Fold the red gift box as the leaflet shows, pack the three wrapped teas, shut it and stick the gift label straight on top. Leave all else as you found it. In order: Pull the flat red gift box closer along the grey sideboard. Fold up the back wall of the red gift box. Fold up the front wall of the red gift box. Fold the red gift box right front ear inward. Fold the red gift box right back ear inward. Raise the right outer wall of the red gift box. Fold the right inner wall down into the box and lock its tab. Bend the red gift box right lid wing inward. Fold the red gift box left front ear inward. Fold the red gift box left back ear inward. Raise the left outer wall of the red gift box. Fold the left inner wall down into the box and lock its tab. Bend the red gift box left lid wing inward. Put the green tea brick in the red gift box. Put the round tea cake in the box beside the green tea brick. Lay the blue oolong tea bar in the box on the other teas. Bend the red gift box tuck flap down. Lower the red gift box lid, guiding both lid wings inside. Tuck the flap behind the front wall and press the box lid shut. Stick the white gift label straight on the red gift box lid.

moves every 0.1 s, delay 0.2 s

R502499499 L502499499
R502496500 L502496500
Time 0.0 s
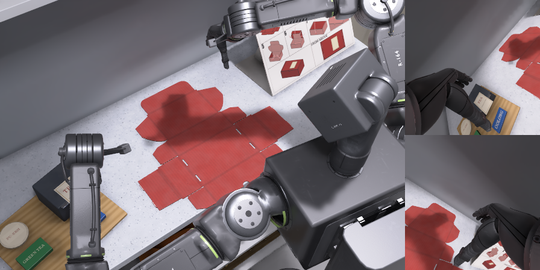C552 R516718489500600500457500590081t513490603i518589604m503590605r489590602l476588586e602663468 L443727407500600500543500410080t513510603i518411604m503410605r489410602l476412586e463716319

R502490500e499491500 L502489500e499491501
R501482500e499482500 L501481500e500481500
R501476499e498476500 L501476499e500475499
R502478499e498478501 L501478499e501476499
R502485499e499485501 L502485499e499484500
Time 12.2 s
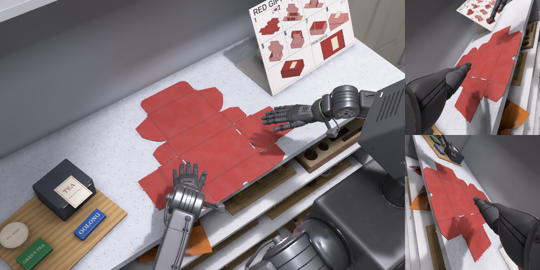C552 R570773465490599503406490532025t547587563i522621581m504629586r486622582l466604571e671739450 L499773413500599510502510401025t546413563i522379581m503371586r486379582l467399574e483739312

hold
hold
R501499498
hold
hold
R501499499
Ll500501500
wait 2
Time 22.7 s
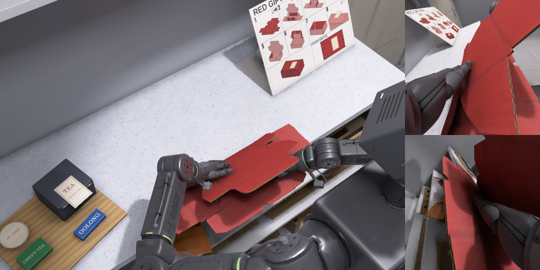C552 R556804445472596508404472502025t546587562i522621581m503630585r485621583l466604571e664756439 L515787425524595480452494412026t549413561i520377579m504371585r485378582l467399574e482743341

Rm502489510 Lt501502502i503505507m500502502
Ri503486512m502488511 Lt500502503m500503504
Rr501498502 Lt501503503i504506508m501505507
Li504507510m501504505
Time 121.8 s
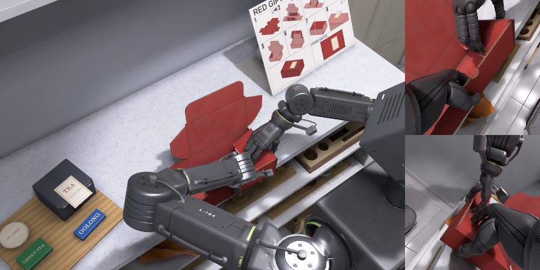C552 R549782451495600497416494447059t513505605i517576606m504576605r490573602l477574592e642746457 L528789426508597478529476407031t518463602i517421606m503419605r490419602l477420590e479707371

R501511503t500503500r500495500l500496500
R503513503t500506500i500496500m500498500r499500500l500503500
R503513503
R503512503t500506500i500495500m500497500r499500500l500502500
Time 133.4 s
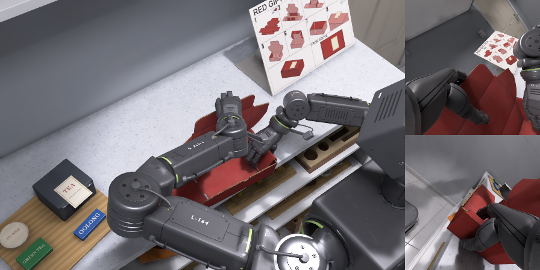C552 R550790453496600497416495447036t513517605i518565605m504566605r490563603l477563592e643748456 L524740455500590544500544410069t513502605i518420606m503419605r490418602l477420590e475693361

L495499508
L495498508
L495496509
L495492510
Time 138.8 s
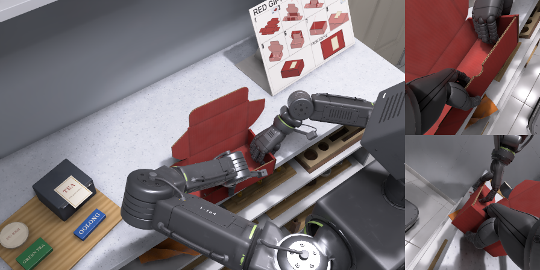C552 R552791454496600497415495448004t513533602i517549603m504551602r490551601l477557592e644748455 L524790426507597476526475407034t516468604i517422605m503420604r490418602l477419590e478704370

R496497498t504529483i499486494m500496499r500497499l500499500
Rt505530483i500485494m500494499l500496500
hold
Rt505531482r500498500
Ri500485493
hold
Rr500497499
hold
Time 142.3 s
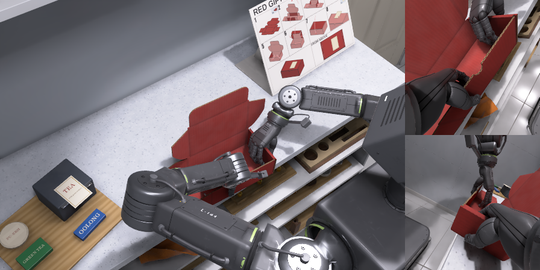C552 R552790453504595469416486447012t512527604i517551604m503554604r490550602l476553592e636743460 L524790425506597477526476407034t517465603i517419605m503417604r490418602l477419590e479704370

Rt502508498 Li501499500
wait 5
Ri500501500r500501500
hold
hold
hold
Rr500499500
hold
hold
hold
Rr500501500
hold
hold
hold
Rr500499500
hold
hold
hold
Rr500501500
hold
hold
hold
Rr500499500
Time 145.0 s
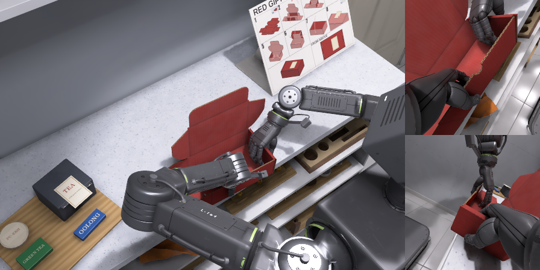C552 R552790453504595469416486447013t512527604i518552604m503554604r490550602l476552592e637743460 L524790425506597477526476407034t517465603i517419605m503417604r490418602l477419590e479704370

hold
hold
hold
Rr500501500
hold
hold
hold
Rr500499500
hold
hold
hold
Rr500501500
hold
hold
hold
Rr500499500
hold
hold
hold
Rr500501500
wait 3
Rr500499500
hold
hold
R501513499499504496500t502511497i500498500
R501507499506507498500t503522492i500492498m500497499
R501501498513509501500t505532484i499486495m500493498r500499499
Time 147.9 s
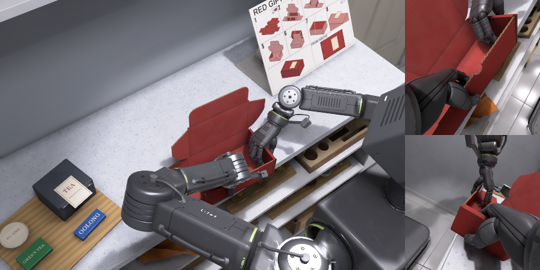C552 R552790453504595469416486447013t512527604i518552604m503554604r490550602l476552592e637743460 L524790425506597477526476407034t517465603i517419605m503417604r490418602l477419590e479704370

R500495498515509503500t505533482i499487495m500493498
R499494497511507503500t505532482i499488495m501494498r500496498l501498500
R498494497506504502500t505531483i500487494 L501508498
R501495499502499501500m501494497 L506508497497498499500
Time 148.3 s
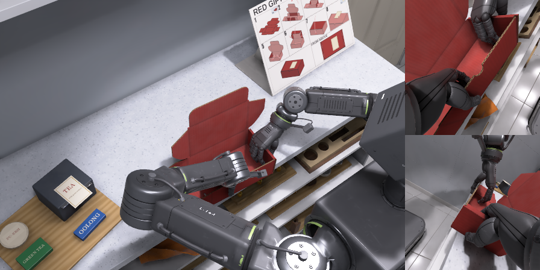C552 R552790454501599484412493453004t512532603i517548604m503550604r489551602l477553592e644741460 L524790426507597476526475407034t516467603i517421605m503419604r490418602l477419590e478704370

R505495502500496501500l501497499 L512508497497496499500
R509496504499494501500r501494498 L518509497497494499500
R512496505500494501500i500486494 L522509497497494499500
R510497504500495501500l500498500 L518509496
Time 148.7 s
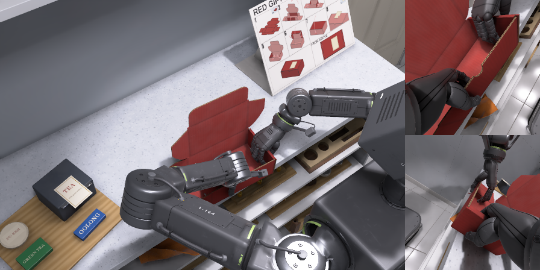C552 R553790454500599488413494452004t512533603i517549604m504550604r489550602l477551592e645741461 L525789426507597477529476407034t516466603i516420605m502418604r490418602l477419590e479705371

R505494502l500499500 L513509496496498498500
hold
R500495500
hold
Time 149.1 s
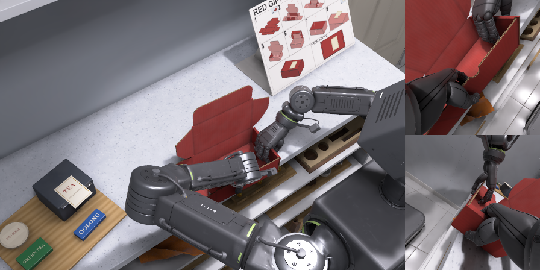C552 R556789455500599487415493447004t514533604i519549604m504550604r489549602l477550592e646740461 L530789426508597478534477409032t516461601i516417604m502416604r490418602l477419590e481706374

hold
R500498502500497500500t503528484 L506509495496498498500m501502501
R500499504500494500500t502527485i498486493 L510509495496495498500
R500500506500491500500t502526486i498487494m499495498 L513509494496492498500e507507510
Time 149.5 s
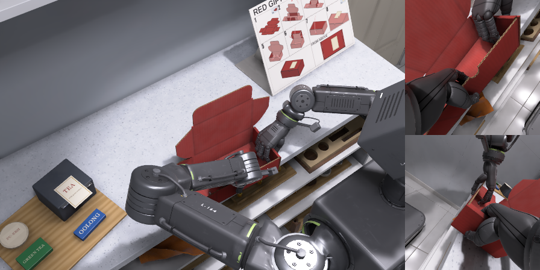C552 R556789455500599487416493447004t514533604i519549604m504550604r489549602l477550592e646740461 L530789426508597478535477409032t517461601i516417604m502415604r490418602l477419590e481706374

R500500507500491501500t502525487 L514508494496492498500i502502501
Rm500496498
hold
Rt501524488i500487495 Li502503501m501504502
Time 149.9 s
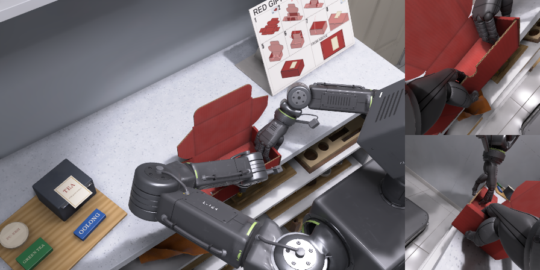C552 R556790457501599487421493439004t514533604i517549604m503550604r490549602l477550592e644740461 L533789426510597479543477413031t518456599i516414604m501412603r490418602l477419590e482707376

R499498500501499500500 L504507495496500497500i502503501
Li502502501
hold
R500498500500500500500 Lm502505502
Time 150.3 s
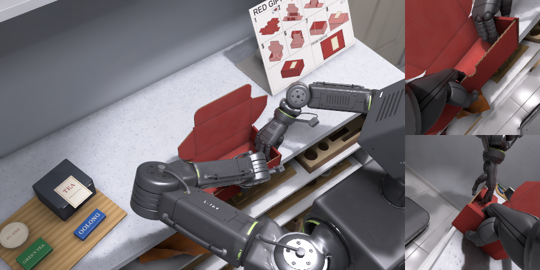C552 R556790457501599487422493438004t514533604i518550604m504550604r490548602l477550592e643740461 L534789426510597479544476414031t518456599i516414604m500410602r490418602l477419590e483707377

Li501501500m501503501
R499498501500499500500 L503508496496500498500
R497498503500497500500 L503508497496498498500
R495498505500495500500t501525488i499485494m500494498r501497499l500499500 L503507499497495498500
R494498507500493500500 L503507500497494497500
R494498506500494500500 L503507499497494497500m501503502
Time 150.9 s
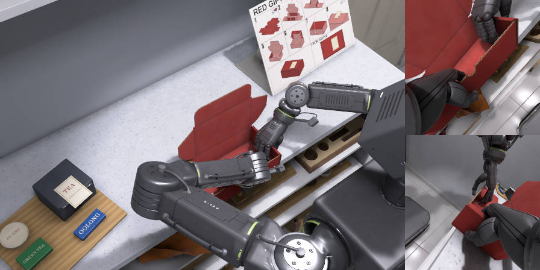C552 R556790458501599487423493436004t514533604i518550604m504550604r490548602l477550592e641740461 L534790426511597479546476414033t518456599i516413603m500409602r490418602l477419590e483708377

L502507498
hold
hold
L502507496
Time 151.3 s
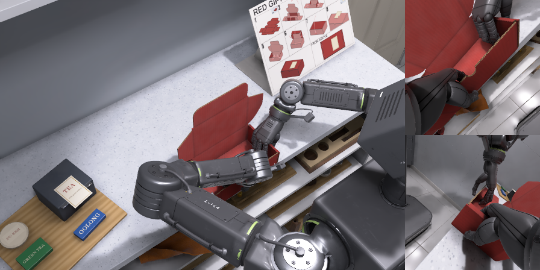C552 R554790460502599487427493432004t514533604i519549605m504549604r490548602l477549592e638740462 L534790427513597480551476417033t518456599i516413603m500409601r490418602l477419590e484708378

Lm501502501
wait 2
Rt499514494i498492497m500497498r500499500 Li501501500
R500496500t500501500i500500501m500500501r500501500 Li501501501
R500493500t500499500i500501500m500501500l500501500
R500491500t500499500i501502500m500502500r500502500l500502500
Rt500499499i501502499m500502499r500503500l500503500
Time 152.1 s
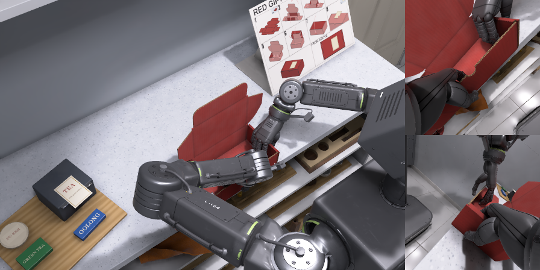C552 R554790460502599487427493432006t514531605i519550605m504550605r490549602l477549592e638740462 L534790427513597480551476417033t518456599i516412603m499408601r490418602l477419590e484709378

Rt500498500i501502500m500503500r500503500l500504500
R500499500t500490500i500507500m500508500r500507500l500508500
Rt499491500i498508500m500509500l500508500
Ri498508500
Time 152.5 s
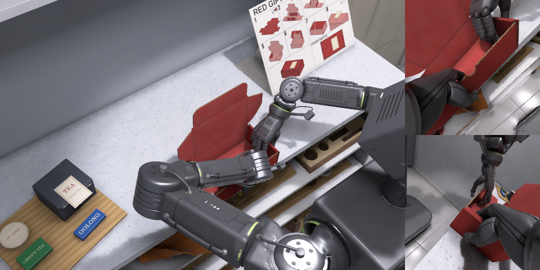C552 R554788460502599487427493432012t514529604i520554605m504553605r490552602l477553592e638739462 L534790427513597480551476417034t518456599i516412603m499408601r490418602l477419590e484709378

Rt499498500i498505500m500502501r499502500
Ri499501500m500498501r499501500 Li500501500
Ri500497500m500497500
Ri500495500m500497500
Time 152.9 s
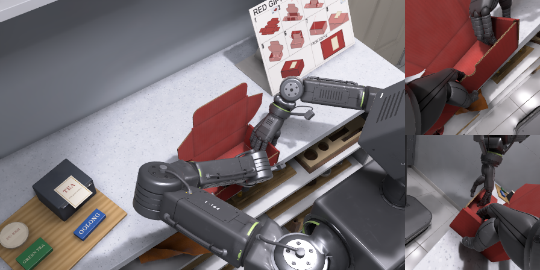C552 R554787460502599487427493432029t513521604i518563605m504561605r490558602l477560592e638739462 L534790427513597480551476417034t518456599i516412603m499408601r490418602l477419590e484709378

Lm501502501
Ri500497500m500497500
Ri500497500
R501499499i500497500
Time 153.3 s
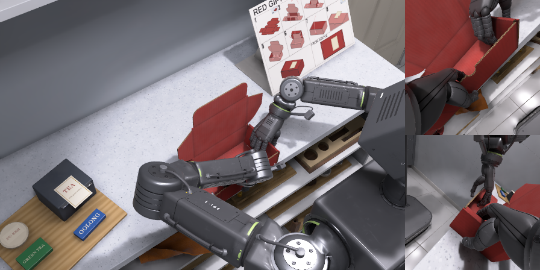C552 R554788460502599487427493432026t513521605i518560605m504559606r489559602l477560592e638739462 L534790427513597480551476417034t518456599i516412603m499408601r490418602l477419590e484709378

Rm499498499
hold
hold
R500502499502502501500t500503500i500498500m500499500r500497500l499498500 Li500501500
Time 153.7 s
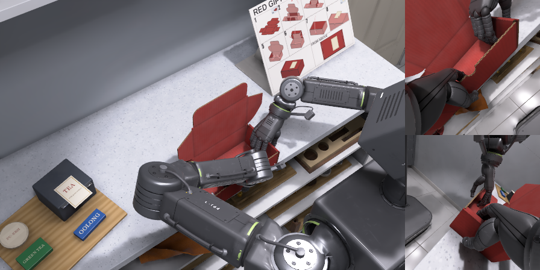C552 R554787460502599487427493432024t513521605i518558606m503557605r489559602l477560592e639739462 L534790427513597480551476417034t518456599i515412603m499408601r490418602l477419590e484709378

R500504498504504502500t500505500m501500500r500495500l499495500
R501506498505505503500t500505500r500495500
R501506498505506503500t500505500r500495500l500495500 Li500500501
R500506498506506503500t500505500r500499500l500495500
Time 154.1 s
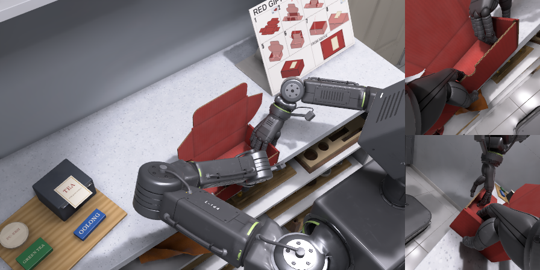C552 R554788459501599490426493434021t513524605i518557606m503557605r489555602l477557592e640740462 L534790427513597480551476417034t518456599i515412603m499408601r490418602l477419590e484709378

R500506497505506503500t500505500l500495500
R500505498504505502500t500505500r500501500l500495500 Li500501500
Rt500507498i500495499m500498500r500498499l501500500
Rt502520491i500488496m500495498r501497499
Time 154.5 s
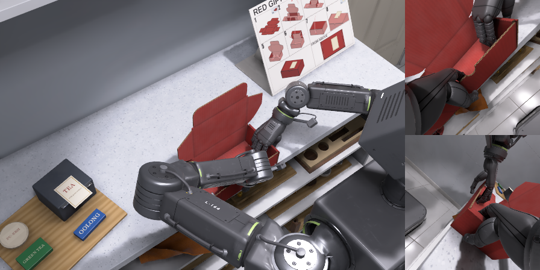C552 R554790459497600496422495438016t513528605i518556606m504557605r489554602l476552592e644740461 L535790427513597480551476417034t518456599i515411603m499407601r490418602l477419590e484709378

Rt504531483i499482493m500491497r501495499
Rt505532481i499484493m500492497l500499500
Ri499486494m500494498r500497499l500498499 Li501500500
Ri500485494r500496499 Lm501502501
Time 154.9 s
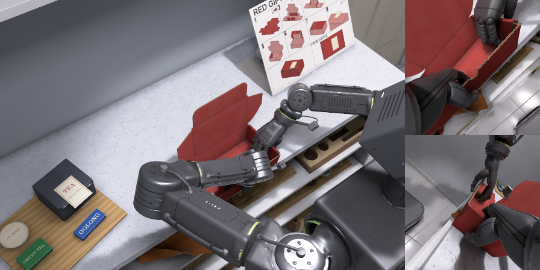C552 R555791459496600497420495440004t513533603i517550604m504551603r490551602l477552592e645740461 L535790427513597480551476417034t518456599i514412603m499408601r490418602l477419590e484709378

Rt504529483
Rl500499500 Li501500500m500501501l500499500
Li500500501m500500501l500499500
Lt500501500i500499500m500499500r500499500
Lt500502500i500498500m500498500r500498500l500499499
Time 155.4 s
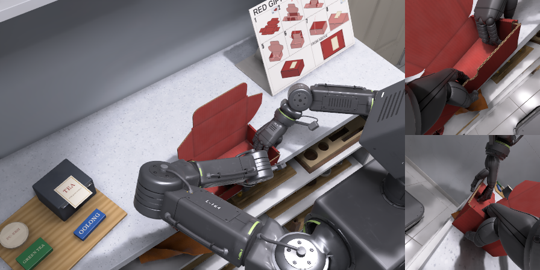C552 R555791459496600497420495440004t513533603i519549604m504550603r490550602l477551592e644740461 L535790427513597479551476417034t518456599i514411603m498408601r490418602l477419589e484709378

L499499495501504501500t500503501i500497500m500497500r500497500l500498499
L497484492509511505500t500504501i500496500m500496500r500496500l500496498
L494466494516517508500t498519504i502496499m503498502r500493500l499494497e489478485
Rr500495498l501498500 L491448501521520509500t497532505i503500500m504503503l499494497e483469477
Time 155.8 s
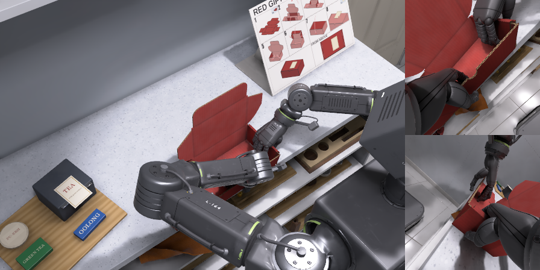C552 R554791459496600497420495440004t513534603i519549604m504550603r490550602l477551592e644740461 L535789426510598481548479415040t518459600i514408603m498405601r490415602l477419589e483708377

L490437508522519508500t496537504i503502501m504505504r500497500l499495497e485464474
L491430514522517507500t497527502m502505503e486461472
L493424518522514506500t498516500i501500500m501503502l500499499e490461473
Re498497502 L497419520523512505500i501500500r500501500l499500500e492461472
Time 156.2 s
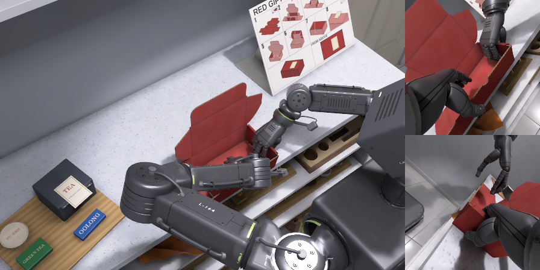C552 R554791459496600497421495440004t513534603i519550604m504551603r489550602l478551592e644740461 L531771428499600504530504405072t514495605i517411604m502408604r490410602l477414587e478698369

L499416520523511504500i501501500m501501500r500503500e495463473
L500414520523511504500i500502500m501502500r500504500l500501500e497465473
L498422525520509504500i500502500m501503500r500504500l500501501e499469479
L494436535517507503500m500504500r500504500l500502501
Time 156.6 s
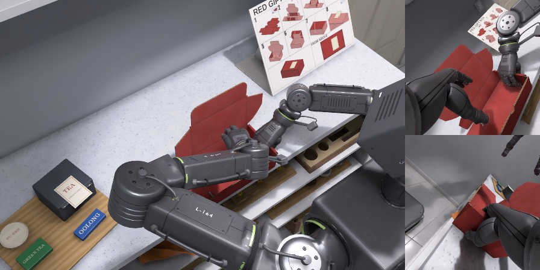C552 R554791459496600497421495440004t513534603i519550604m504551603r489550602l478550592e644740461 L530745436496596528516529406076t513501605i518415606m503410605r490413602l477417588e476685361

Rt504528484 L488456546512505502500i500501499m500504500r500504500
L484476555t500501500i500499499m500504500r500504500
L482496554i500498498m500504500e508502522
L485513545i501496498m500504500
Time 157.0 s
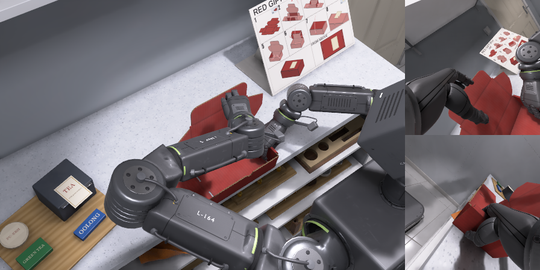C552 R554791459496600497420495440004t513534603i519550604m504551603r489550602l478550592e644740461 L527728450496590542509543410071t513502605i517421607m503415605r490418602l477418589e477680360

L491526528i501496498
L498535511
L506533495
L513523482i500496498
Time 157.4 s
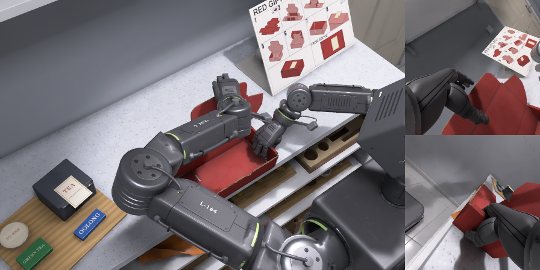C552 R554791459496600497421495440004t514534603i519550604m504551603r489550602l478550592e644740461 L523734462496590543508543410070t513503605i518420607m504419605r490419602l477419589e479684366

Rt503527485i498484493m500495498r501495498 L519511474i500497497e497509498
L522503470i500496497e498501497
L519501474i500497496
L512500483i500500497
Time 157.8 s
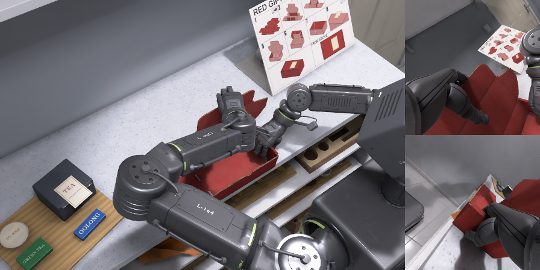C552 R554791459496600497420495440004t514534603i519550604m503550603r490550601l478550592e645740461 L528740455496590544509544411072t513503605i518418605m504419605r490419602l477419589e478689366

Li500502499
hold
Li500502501
Li501502502
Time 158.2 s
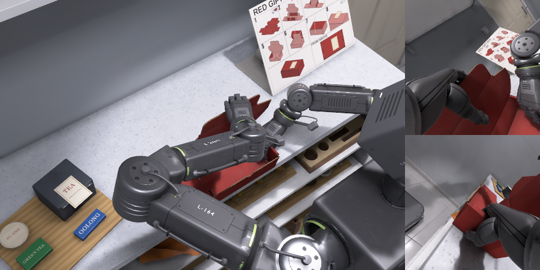C552 R554790459496600497421495439004t514534603i519550604m503550603r490549601l478550592e645740461 L531740451496590544509544411072t513503605i517417603m504419605r490419602l477419589e478689366

Li501502502
Li501502502
Li500503501
Li500503501
Rt502527485m501495497l499500500 L501500499
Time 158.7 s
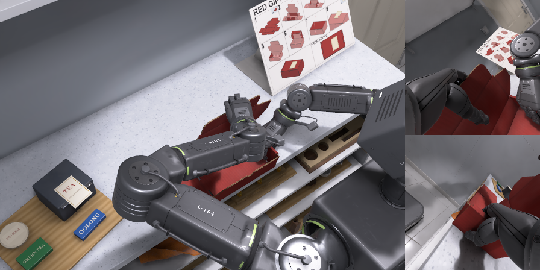C552 R554790459496600497421495439004t514534603i519550604m503550603r490549601l478550592e644740461 L531740451496590544509544411071t513503605i518418605m504419605r490419602l477419589e478689366

hold
hold
L501500499i499501501
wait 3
R503500496500499500500t502528484i498483492l501499499 L503499495
R505500492t502529483i498482492 L505499492
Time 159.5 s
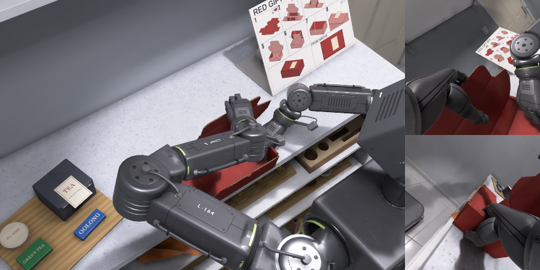C552 R554791459496600497421495440004t514534603i519550604m504550603r490550601l477550592e644740461 L531740452496590544509544411071t513503605i517419606m504419605r490419602l477419589e478689366

R508500489m500494498 L508499488500499500500
R508500488500499500500 L508500489i501501500
R506500491i500482492l499500500 L502500496
Rt503530483i500480491m500493497 L495500506
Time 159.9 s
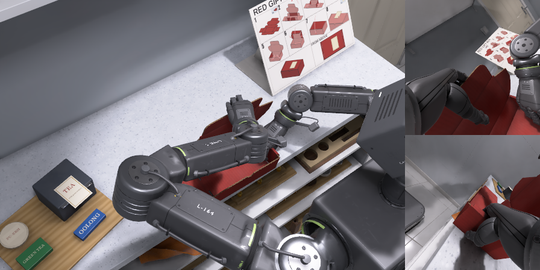C552 R555790457496600497421495439003t513534603i516550604m504550603r490549601l478550591e647740461 L532740449495590544509544411071t513503605i517419606m504419605r490419602l477419589e478689366

L489498514
L488495516e501495501
L490482513e503485499
L494470507i500501499e502478495
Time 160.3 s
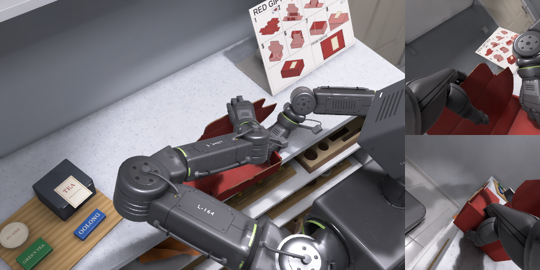C552 R556790456496600497421495438003t514534603i518550605m504550603r490549601l477550591e647740461 L531740451495590543509543410071t513503605i518420606m504419605r490419602l477419589e478689367

L501465495499500500500i500500499e502473491
L507469482496501499500
L515483465493501499500
L520500454490501499500
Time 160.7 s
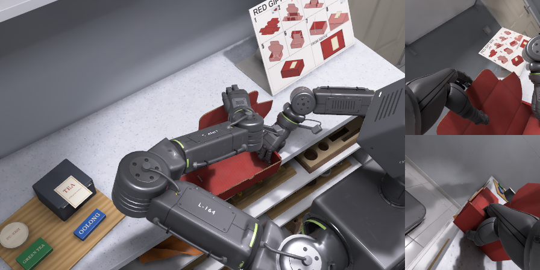C552 R557791456496600496421495438003t514534603i519550605m504550603r490549601l477550591e647739461 L529732453495590543509543410070t513503605i518420605m504419605r490419602l477419589e478681364

L514526454488498499500e499499496
L504550460486494498500e497515503
L495567466486491498500e496529508
L491574470485489497500e495538510
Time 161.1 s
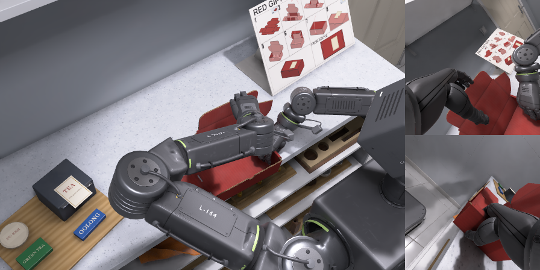C552 R557791455496600496421495438003t514534603i519550605m504550603r490549601l477550591e647740461 L534733440497594533510534406070t513503605i518420605m504419605r490419602l477419589e478680362

L490575473484489497500e496539510
R501499499 L492575475482489496500e500536513
Rt501530483i498479490m500492496r501495498 L496573479478490495500
L498570484474491494500
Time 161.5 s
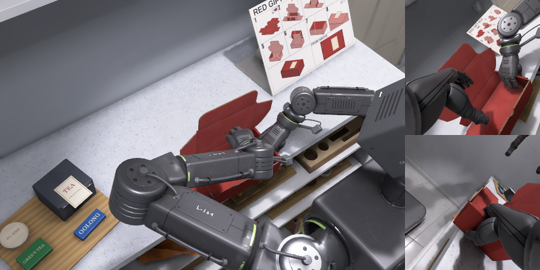C552 R556791456496600496421495438003t514534603i519550605m504550603r490549601l477550591e647739461 L532757430497599517522517404070t513503605i518420605m504419605r490419602l477419589e477692365

L499565493471492492500
L499557500471493492500e514519526
L499547503479495493500e513516522
L500536503
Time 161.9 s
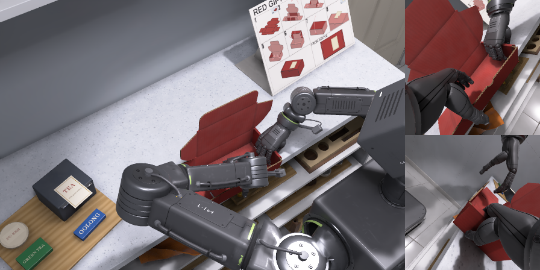C552 R557791456496600496421495438003t513534603i517550605m504550603r490549601l477550591e647739461 L531780425504599488532487406070t513503605i518420605m504419605r490419602l477419589e479701372

L500522501
L500511499
Li500498501
Li500497501
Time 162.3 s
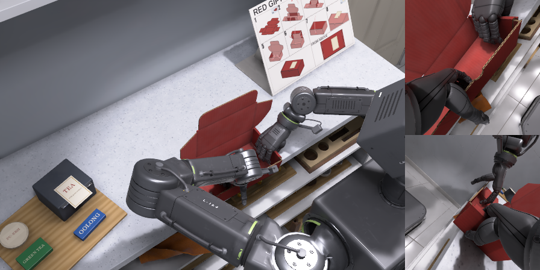C552 R557791456496600497421495438003t513534603i517550605m504550603r490549601l477550591e647740461 L531789426510596475534473410069t513503605i518421605m503421604r490419602l477419589e482704375

Lm500497501
L500508497i500495500m500497501
Lt501489500i500496500m500497501
Lt503476500
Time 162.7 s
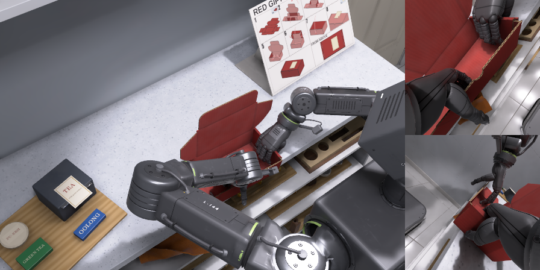C552 R557791455496600497421495438003t513534603i517550605m504550603r490549601l477550591e647740461 L531789426509597477534475409068t513503605i518422606m503421605r490419602l477419589e481704375

Lt503467499
Lt504466494
Lt504470492
hold
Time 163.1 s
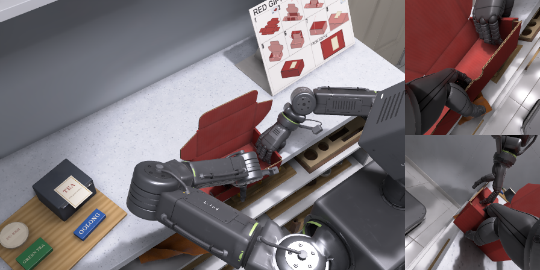C552 R557791455496600497421495438003t513534603i517550605m504550603r490549601l477550591e647740461 L531789426509597477534475409042t515477605i517423606m503421605r490419602l477419589e481704375

Lt502487495
Lt502481491
Lt502476486
Lt502478487
